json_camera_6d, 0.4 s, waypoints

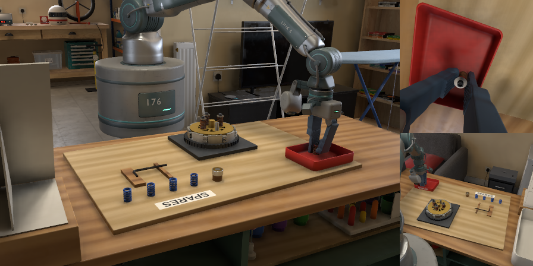R 330 45 1141, -1 95 31, -50 -27 82, 16. Base. Camera 431, 1 -95 -32
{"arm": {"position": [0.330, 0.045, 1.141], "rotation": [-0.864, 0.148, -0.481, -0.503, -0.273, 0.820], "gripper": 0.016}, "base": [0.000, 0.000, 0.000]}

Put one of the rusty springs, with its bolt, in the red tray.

{"arm": {"position": [0.330, 0.048, 1.142], "rotation": [-0.864, 0.148, -0.481, -0.503, -0.272, 0.820], "gripper": 0.027}, "base": [0.000, 0.000, -0.001]}
